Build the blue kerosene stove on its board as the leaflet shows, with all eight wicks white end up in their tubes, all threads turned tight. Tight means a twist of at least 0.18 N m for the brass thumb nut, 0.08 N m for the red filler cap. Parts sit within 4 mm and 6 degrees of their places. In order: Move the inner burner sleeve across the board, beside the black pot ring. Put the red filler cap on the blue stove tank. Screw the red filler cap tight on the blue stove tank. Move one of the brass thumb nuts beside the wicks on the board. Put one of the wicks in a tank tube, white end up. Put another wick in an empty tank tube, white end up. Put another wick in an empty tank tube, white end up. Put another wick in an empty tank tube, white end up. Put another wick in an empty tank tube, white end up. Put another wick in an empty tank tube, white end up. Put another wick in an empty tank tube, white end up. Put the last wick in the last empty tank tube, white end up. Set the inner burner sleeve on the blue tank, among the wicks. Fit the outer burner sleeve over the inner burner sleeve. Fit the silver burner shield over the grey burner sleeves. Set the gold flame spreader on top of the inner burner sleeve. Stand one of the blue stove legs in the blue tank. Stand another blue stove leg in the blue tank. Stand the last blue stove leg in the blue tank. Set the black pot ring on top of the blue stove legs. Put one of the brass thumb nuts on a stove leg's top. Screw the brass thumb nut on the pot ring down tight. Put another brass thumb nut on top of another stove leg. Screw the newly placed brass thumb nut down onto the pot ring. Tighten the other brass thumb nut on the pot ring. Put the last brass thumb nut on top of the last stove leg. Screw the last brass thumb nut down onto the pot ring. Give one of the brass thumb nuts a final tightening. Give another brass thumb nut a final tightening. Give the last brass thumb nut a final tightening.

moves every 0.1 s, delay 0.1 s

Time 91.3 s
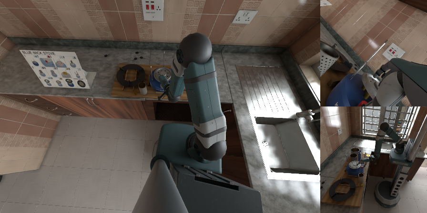C568 R498675375481583552472444578055t517497624i515591626m506543574e522560317 E512567

R496500507t497508501
R496500508t496509501
R495500508t495510501
R490500504502498500500t495513501
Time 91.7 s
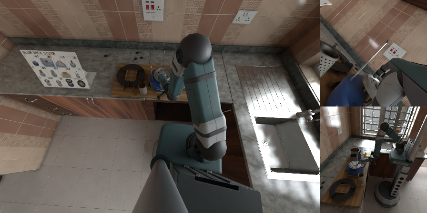C568 R497675376481583552472445578057t518495624i515591626m506543574e522560317 E512567

R486499496502496500500t493514501
R489496484501496500500t493512500
R496492473500497500500t499502500
R503488474t502495500
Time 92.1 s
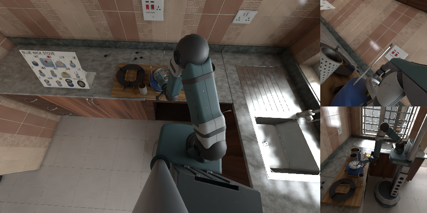C568 R493675374479583552469444577045t512508625i515591626m506543574e520560315 E512567

R508488482t503493500
R507492491
R503497497500500500500
Rt501499500
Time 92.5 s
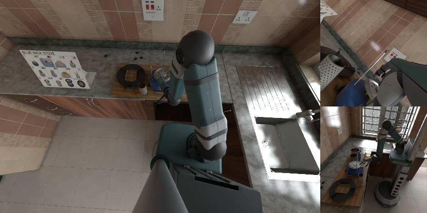C568 R495670366479583552468444576050t514503625i515591626m506543574e521555311 E512567

hold
Rt501505500i500496500
R501501500501499498500t500511500i500490500
R501502500502498495500t500511500i500490500
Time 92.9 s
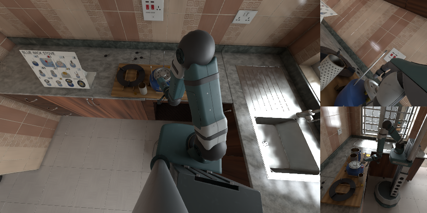C568 R495670366479583552467444576044t515506625i515587626m506543574e521555311 E512567

R501502500503497491500t500511500i500490500
R501502500504495489500t500510500i500490500
R502502501505495487500t500502500i500497500m500500499
R502503501506494485500t500501500i500495500m500501500
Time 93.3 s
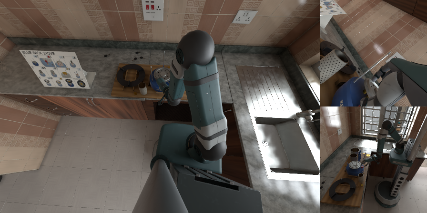C568 R496671366487582555457445571027t515517625i515576626m506543574e521555311 E512567

R502504501506494485500t500502500
R502504500506494485500t500502499i500494499
R502503500506494485500t500503500i500499500
R502503500505494485500
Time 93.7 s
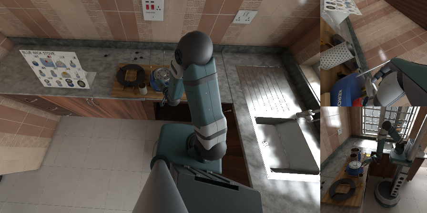C568 R497673366500579562439451562024t515519624i515572625m506544574e520556312 E512567

R502504500505494485500i500501500m500499500
R502504500506494486500
R502504500506494486500
R502504500506494485500
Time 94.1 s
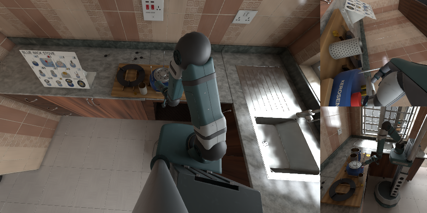C568 R498674367510572569424461552023t515520625i515573625m506543574e520556312 E512567

R502504500506493485500
R502504500506494485500
R502504500505494485500
R503505500505494486500
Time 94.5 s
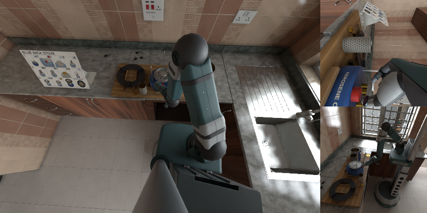C568 R499675367518563576413475542023t515520625i515573625m506543574e519558313 E512567

R503505500506494486500
R503504501506494485500
R503504501506494485500
R503505500506494486500
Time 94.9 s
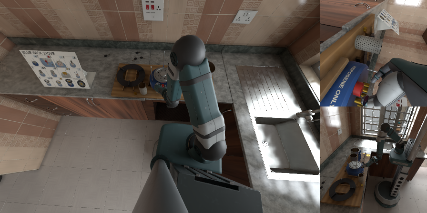C568 R501677368524550583405494531023t515520625i515573625m506543574e518560315 E512567

R503507500505494487500
R502510501505495488500
R502513501504497492500
R502515500502498495500
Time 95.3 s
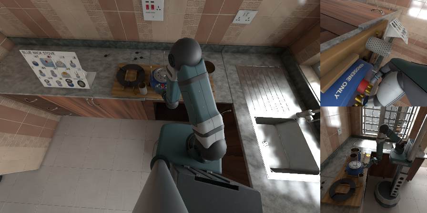C568 R502680368525541588403507524023t515520625i515573625m506543574e517563317 E512567

R501510500
hold
hold
hold
Rt500506500i500495500
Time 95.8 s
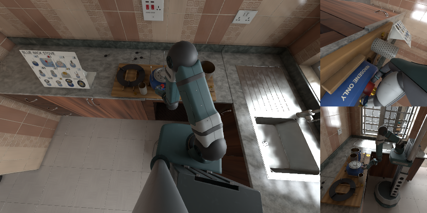C568 R502683368525539589403510523023t515520625i515573625m506543574e515568320 E512567

hold
Ri500495500
Rt500505500i500495500
Rt500501500i500499500
Rt501514496i502486496m500500499
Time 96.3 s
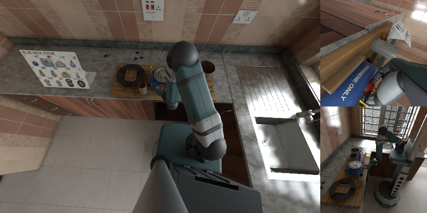C568 R502683368525539589403510523014t516526625i516568626m506543574e515568320 E512567

Rt502527490i504473490m500500497
Rt504536484i506465484
R500500500498501501500t503535485m500500497
R500498500494502502500t503535485i506465484m500500497
R499497501491503503500m500500497
R499496502488505504500m500500497
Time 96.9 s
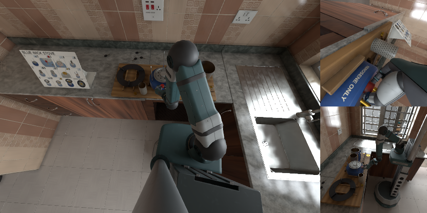C568 R502683368526543587403509524012t516528624i515566625m507543570e516566319 E512567

R500496502486506505500
R500496502486507506500m500500497
R500496502486508506500
R500496503486508506500
